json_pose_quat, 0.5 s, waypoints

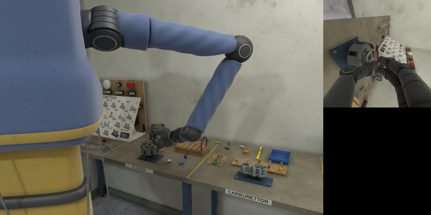R 463 -415 136, 80 50 -34, 29 19 94, 0, tips 0 -9 176, 15 10 178, -15 10 177. Base. Camera -862 -371 632, 97 -7 -22, -8 -100 -4
{"arm": {"position": [0.463, -0.415, 0.136], "rotation": [0.279, 0.396, 0.718, 0.500], "gripper": 0.000, "thumb": [0.000, -0.009, 0.176], "index": [0.015, 0.010, 0.178], "middle": [-0.015, 0.010, 0.177]}, "base": [0.000, 0.000, 0.000]}

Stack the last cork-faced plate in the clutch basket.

{"arm": {"position": [0.466, -0.412, 0.121], "rotation": [0.288, 0.396, 0.700, 0.519], "thumb": [0.000, 0.013, 0.163], "index": [0.015, -0.007, 0.169], "middle": [-0.015, -0.007, 0.169]}}
